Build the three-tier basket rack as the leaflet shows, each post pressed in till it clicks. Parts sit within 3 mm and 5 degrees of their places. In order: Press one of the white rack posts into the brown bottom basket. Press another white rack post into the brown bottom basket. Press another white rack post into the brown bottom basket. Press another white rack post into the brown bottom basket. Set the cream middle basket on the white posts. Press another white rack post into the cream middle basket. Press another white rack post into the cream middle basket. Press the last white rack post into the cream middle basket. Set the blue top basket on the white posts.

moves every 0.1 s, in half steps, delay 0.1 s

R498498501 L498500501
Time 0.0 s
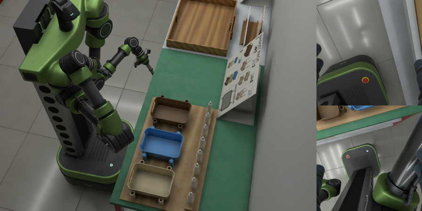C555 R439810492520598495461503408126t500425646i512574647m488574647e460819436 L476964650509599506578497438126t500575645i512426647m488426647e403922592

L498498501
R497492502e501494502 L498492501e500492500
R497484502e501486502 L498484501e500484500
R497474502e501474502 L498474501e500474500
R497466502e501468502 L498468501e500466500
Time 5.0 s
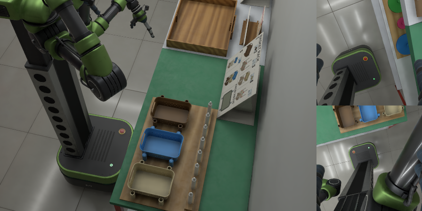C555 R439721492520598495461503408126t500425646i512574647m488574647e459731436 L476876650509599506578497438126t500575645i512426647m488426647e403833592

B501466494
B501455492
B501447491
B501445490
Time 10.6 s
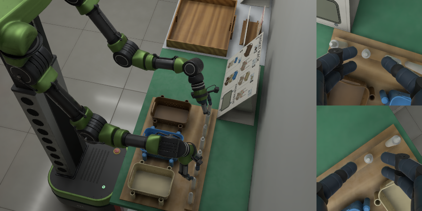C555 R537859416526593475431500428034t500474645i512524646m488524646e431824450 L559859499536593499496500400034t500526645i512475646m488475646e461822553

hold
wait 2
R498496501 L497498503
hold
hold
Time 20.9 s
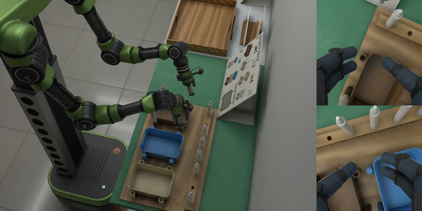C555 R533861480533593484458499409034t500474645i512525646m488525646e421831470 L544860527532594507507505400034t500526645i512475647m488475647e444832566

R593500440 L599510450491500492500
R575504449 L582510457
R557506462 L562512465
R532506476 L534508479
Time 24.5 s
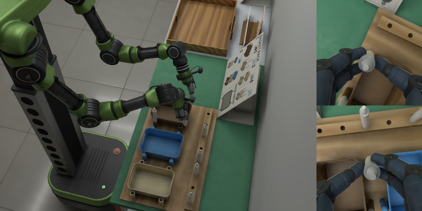C555 R530861492532594487473496404007t500488643i512511646m488514646e425829472 L540861530532594507510504401008t500513643i512487647m488489646e442833566

R478522521500496503500 L477524509
hold
L496504501
hold
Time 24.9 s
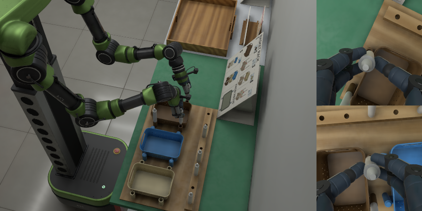C555 R527864496531594487476495403007t500488643i512511646m488514646e422831473 L536864532531595508510505401008t500513643i512487647m488489646e437834568

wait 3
Lt500478489i500524487
R496498498 L497498497
hold
Rt500522489m500477489
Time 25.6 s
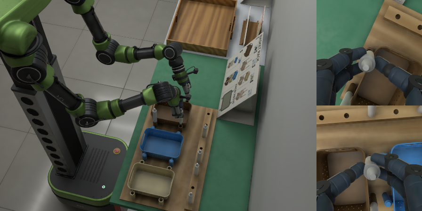C555 R527864496531594487476495403007t500488643i512511646m488514646e422831473 L536864532531595508510505401008t500513643i512488647m488489646e437835568

hold
hold
R502516499503500503500 L498516501503500497500
R505534496502500506500 L500534503505500496500
R505548496 L498550501
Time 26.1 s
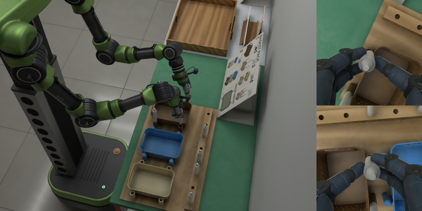C555 R527864496531594488476495403007t500488643i512511646m488514646e421831473 L536864532531595508510505401008t500513643i512488647m488489646e437835568

R502546499 L498548501
R499532498 L497534500
hold
hold
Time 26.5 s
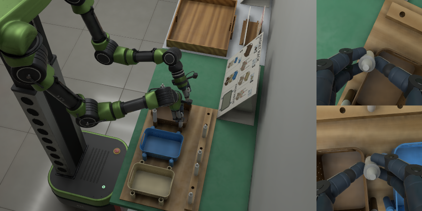C555 R527872495528595488476495403007t500488643i512511646m488514646e422830473 L536872532533594510510507401008t500513643i512488647m488489646e435835569

hold
R497508500 L497508500
R497518500 L497516500
R497522500 L497522500
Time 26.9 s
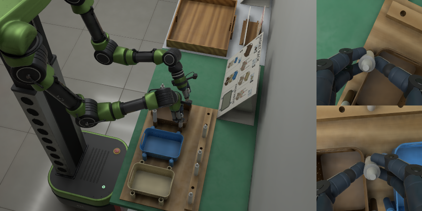C555 R527873495529595488476495403007t500488643i512511646m488514646e422830473 L536873532533594510510507401008t500513643i512488647m488489646e435835569

R497522500 L497522500
R497524500 L498522501
Lt500479490m500522489
Rt500523488m500479491
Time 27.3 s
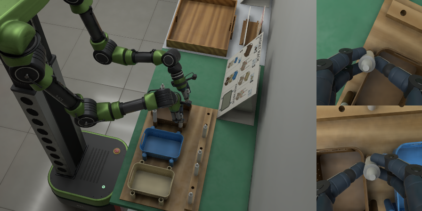C555 R527874495530595488476496403007t500488643i512510645m488514646e422830473 L536874532534594510510507401008t500513643i512487646m488488646e435835569

R499520498 L498520501t500476488i500522490m500521490
hold
R499518498t500518492i500485494m500484494 L498518501t500482491i500517493m500516493
R499508498t500506497i500495498m500494498 L498508501t500494498i500506498m500506498
R499498498t500499500i500501500m500501500 L498500501t500501500i500499500m500499500
R499496498t500498500i500502500m500502500 L498498501t500502500i500498500m500498500
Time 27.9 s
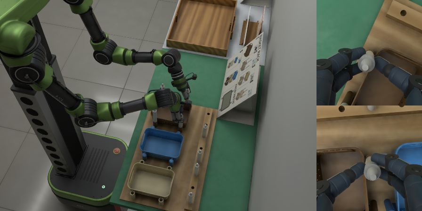C555 R527874495529595488476495403009t500487643i512511646m488515646e422830473 L536874532533594510510507401009t500513643i512486647m488488646e435835569

Rt500497500i500503500m500503500 L498498501t500503500i500498500m500497500
R497496500t500496500i500504500m500504500 Lt500504500i500497499m500496500
Rt500492501i500510500m500506500 Lt500509501i500492499m500490500
Rt500492502 L496496501t500509502i500493500
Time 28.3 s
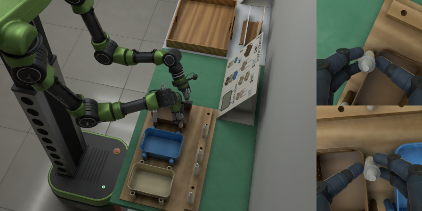C555 R528874495528595488476495403016t500483643i512515646m488518646e422831473 L537874532533594510510507401016t500517643i512483646m488484646e435835569

Rt500495502i500506501 Lt500505501m500494500
Lt500501501m500498500
R497486500 L499482498i500501500m500501500
R497460500 L499452498t500495499i500505499m500505499
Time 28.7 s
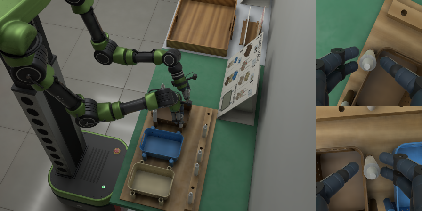C555 R527874495529595488476495403029t500477645i512522647m488522646e422830473 L536874532533594510510507401029t500524645i512477647m488477646e434835569

R498432491 L491422486499502498500t500499500i500502500m500501500
R495412475 L476408468497506500500t500501500i500499500
R491410450 L457420440493510501500t500502501
R488424421500504500500 L443448412491512502500
